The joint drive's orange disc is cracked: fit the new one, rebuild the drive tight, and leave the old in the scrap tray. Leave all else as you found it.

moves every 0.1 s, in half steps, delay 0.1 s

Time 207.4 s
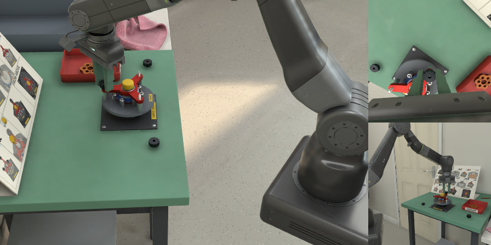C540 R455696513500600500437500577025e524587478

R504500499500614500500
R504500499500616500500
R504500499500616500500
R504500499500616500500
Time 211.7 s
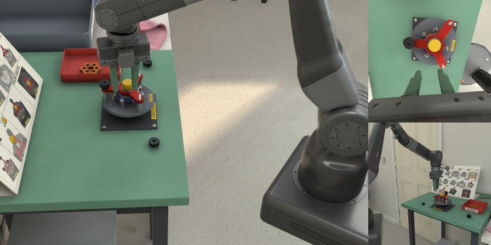C540 R470687499499600500593501537034e540576470

R539502466500390498500
R537508466500390500500
R537514466500390500500
R536518468500390500500
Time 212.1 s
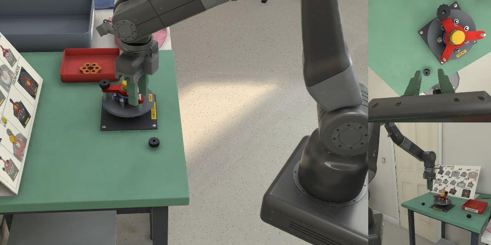C540 R479689490500600500524500597034e547573466

R530526473500390500500
R527534476500390500500
R521540481500390500500
R516544485500390500500
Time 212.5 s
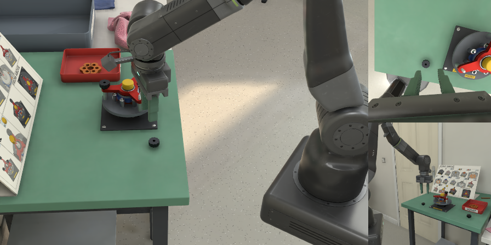C540 R484695485500600500452500588034e548572464

R511548492500390500500
R507548495500392500500
R506546497500400500500
R502538500500414500500
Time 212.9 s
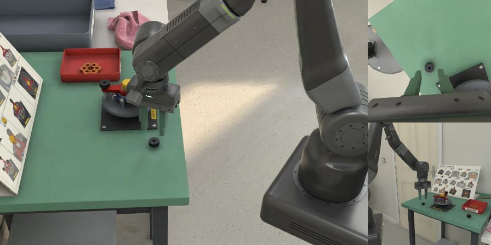C540 R486706483500600500403500523034e542575464

R502520502500450500500
hold
R502498500500498502500
hold
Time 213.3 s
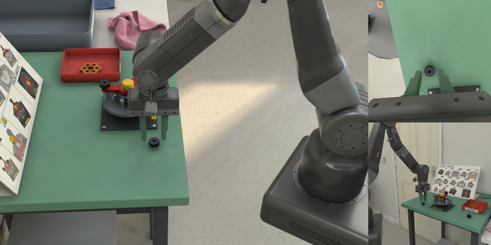C540 R486710483500600500400500492034e538577464

hold
R502504502
R502510502
R502520502
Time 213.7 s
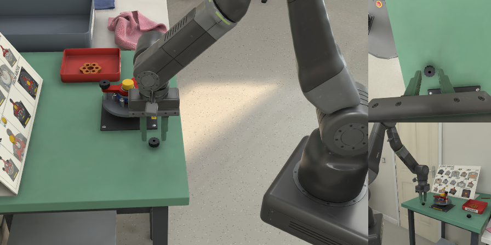C540 R486711483500600500400500492034e537577464

R502528500
R502520500
hold
hold
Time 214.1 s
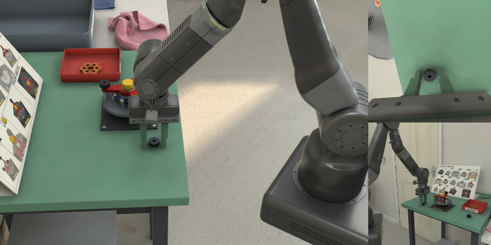C540 R486716483500600500400500492034e533579464

R502498500500500500485
hold
hold
hold
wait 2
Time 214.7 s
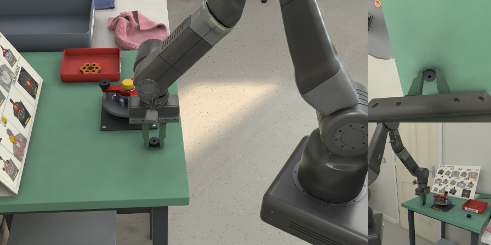C540 R486716483500600500400500492025e533579464

R502500502500500500494
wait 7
R502490502
R502476502500498500500
R502452500500488500500
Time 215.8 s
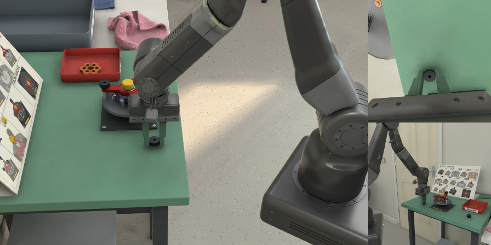C540 R486714483500600500400500492025e534579464

R502430500500478500500
R500414500500470500500
R499410506500466500500
R490418526500466500500
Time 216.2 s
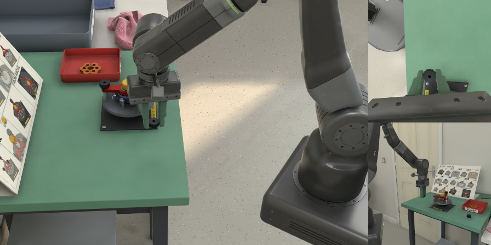C540 R486698484500600500404500473025e545573464

R479434548500466500500
R468464567500466500500
R463490576500468500500
R471516561502472500500
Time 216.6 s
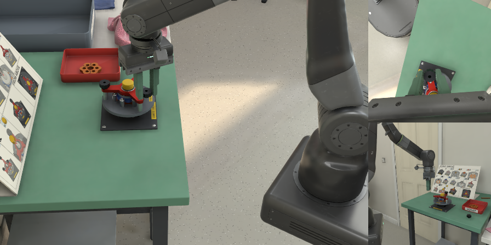C540 R479687497500600499415499447025e548573468

R483530537502478500500
R494524515502488500500
R499512504
hold
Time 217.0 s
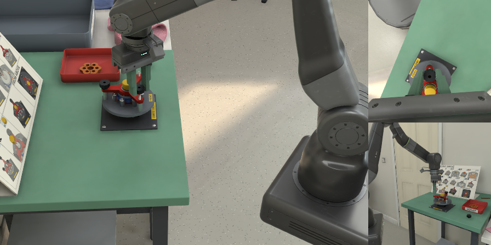C540 R477692503500600500422500438025e542575471

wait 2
R504500499
hold
R502504500498488500500
R502508500498468500500
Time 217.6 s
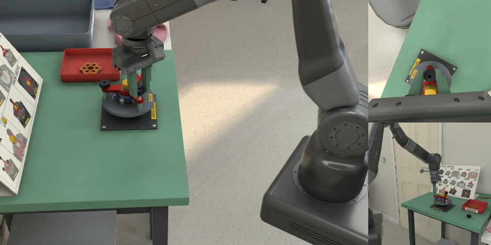C540 R477692502500600500422500437025e542576471

R502510500500454502500
R502508500500450502500
R502508498500456500500
R502504500500476500500
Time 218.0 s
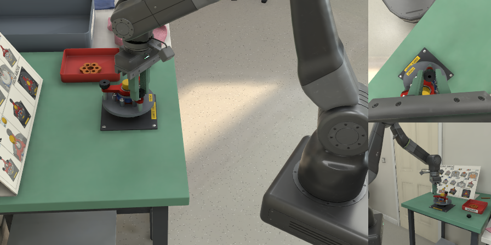C540 R477694502500600500444500417025e541576471

hold
hold
R502502500500548500500
R502502500500598500500
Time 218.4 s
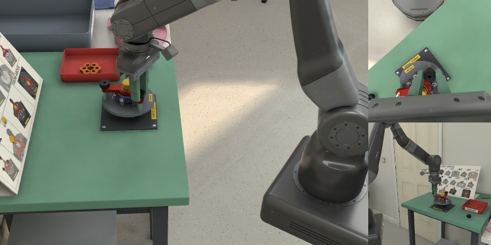C540 R477695502500600500453500412025e541576472

R502502500500614500500
R502502500500616500500
R504502499500618500500
R504502499500618500500
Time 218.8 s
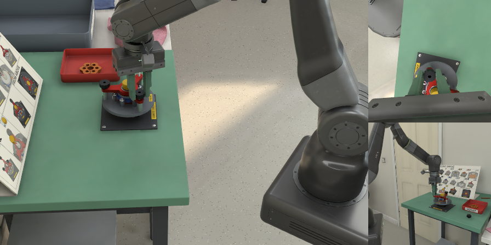C540 R477695502500600500402500483025e541576471

R504502499500618500500
R504502499500618500500
R504502499500618500500
R504502499500618500500
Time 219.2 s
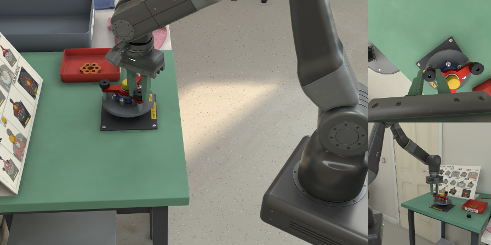C540 R477695502500600500418500557025e541576471

R504502499498616500500
R504502499498616500500
R504502499500618500500
R504502499500618500500
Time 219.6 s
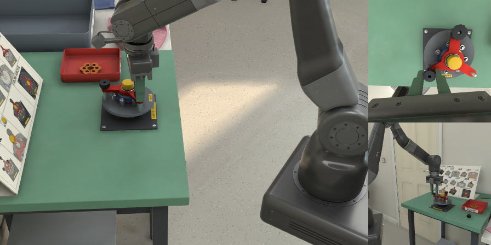C540 R477695502500600500502500600025e541576471

R504502499498618500500
R504502499498618500500
R504502499500618500500
R504502499500618500500
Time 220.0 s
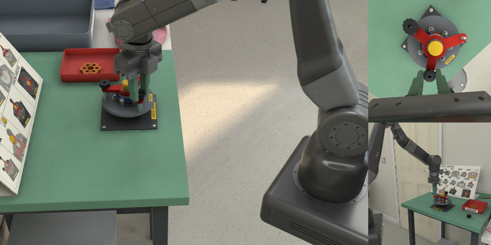C540 R477695502500600500579500561025e541576471

R504502499498618500500
R504502499498618500500
R504500499500618500500
R504500499500616500500
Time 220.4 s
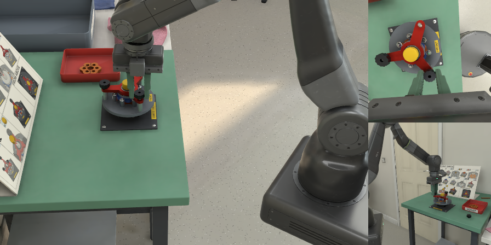C540 R477695502500600500599500488025e540576471

R504500499500616500500
R504502499500616500510
R504502499500616500507
R502502500500600500500
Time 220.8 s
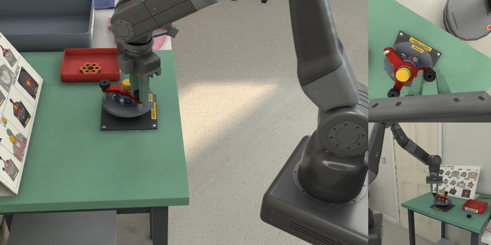C540 R477695502500600500553500415025e540576471

R502502500500516500500
R502500500500428500500
R502498500500392500500
R502498500500386500500
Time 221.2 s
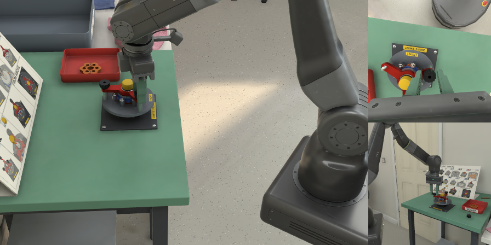C540 R477695502500600500540500408032e540576472

R502498500500384500500
R502498500500384500500
R502498500500386500500
R502498500500386500500
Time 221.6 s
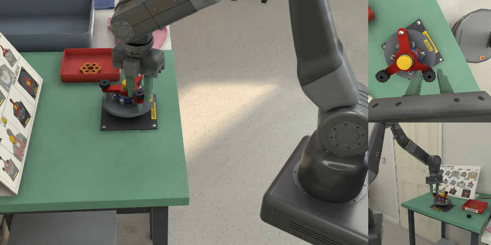C540 R477695502500600500596500473032e540576471

R502498500500384500500
R502500500500384500500
R502500500500386500500
R502498500500386500500
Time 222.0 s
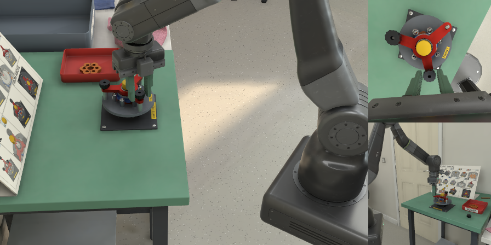C540 R477695502500600500575500566032e540576471

R502498500500384500500
R502498500500384500500
R502498500500386500500
R502498500500386500500
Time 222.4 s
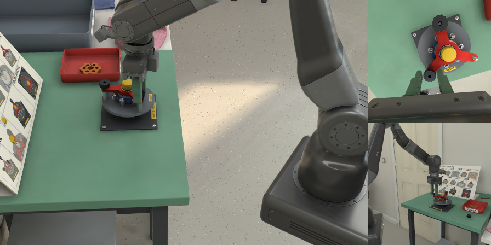C540 R477695502500600500507500600032e540576471

R502500500500386500500
R502500500500384500500
R502498500500384500500
R502498500500386500500
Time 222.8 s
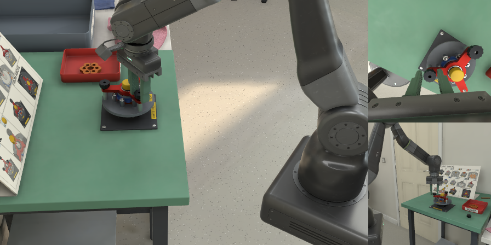C540 R477695502500600500427500569032e540576472

R502500500500386500500
R502500500500384502500
R502498500500384502500
R504498499500386500489
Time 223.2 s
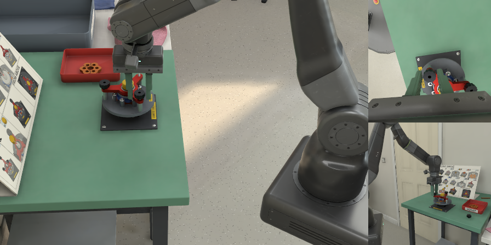C540 R477695502500600500401500487032e540576472

R502498500500386500500
R502498500500400500500
R502498500500482500500
R502500500500570502500
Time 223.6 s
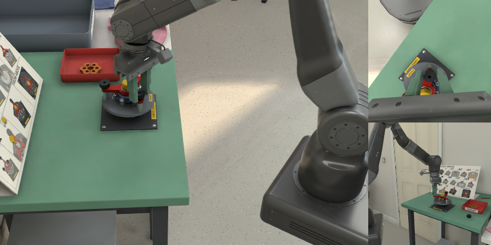C540 R477695502500600500444500417025e540576472

R502500500500610502500
R502500500500616500494
R502500500500616500500
R502500500500614500500
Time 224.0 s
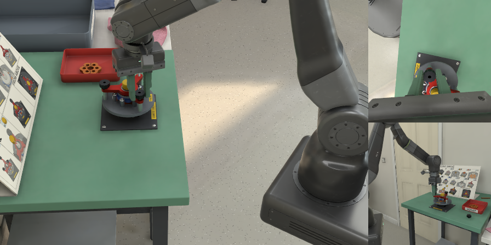C540 R477695502500600500404500473025e540576471

R504500499500614500500
R504500499500616500500
R504500499498616500500
R504500499498616500500
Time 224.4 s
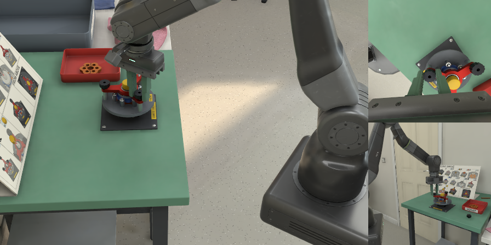C540 R477695502500600500425500566025e540576471

R504500499500616500500
R504500499500614500500
R504500499500614500500
R504500499500616500500
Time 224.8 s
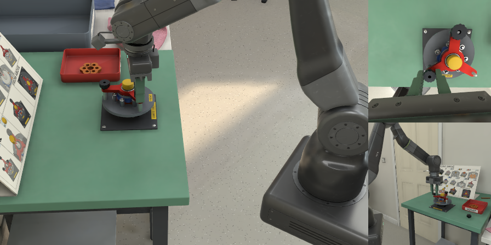C540 R477695502500600500492500600025e540576471

R504500499498616500500
R504500499498614500500
R504500499500614500500
R504500499500616500500
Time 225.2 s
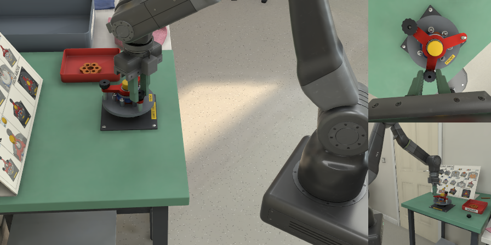C540 R477695502500600500580500561025e540576471

R504500499498616500500
R504500499498616500500
R504500499500616500500
R504500499500614500500
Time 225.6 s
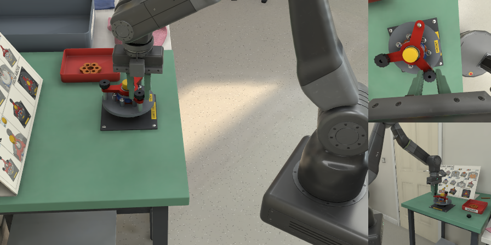C540 R477695502500600500597500476025e540576471

R504500499500614500500
R502500500500616500500
R502500500500616500500
R502500500500606500510
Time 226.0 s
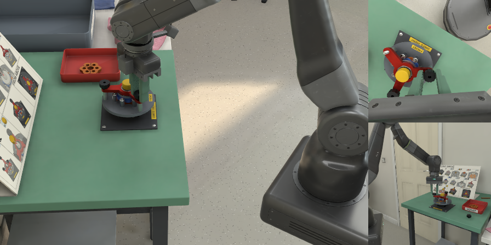C540 R477695502500600500553500415025e540576472

R502498500500566500506
hold
hold
R502498500500500500500
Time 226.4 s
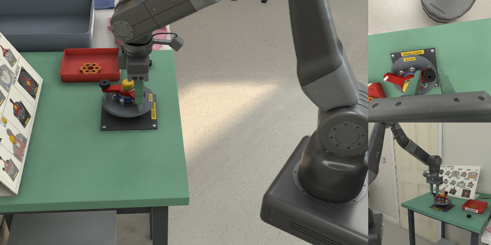C540 R477695502500600500504500400031e540576472

hold
hold
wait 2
R502500500500452502500
R502500500500402502500
